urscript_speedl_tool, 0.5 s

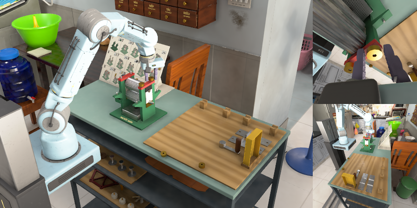R -60 740 1460, 0 100 0, 96 0 29, 32. Base. Camera 955, -1 52 86, 100 3 0

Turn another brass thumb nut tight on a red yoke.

speedl(in_tool([-0.024, 0.013, 0.000, 0.00, 0.00, -1.95]), a=5)
rq_move(143)
set_base([0.000, 0.000, 0.000])
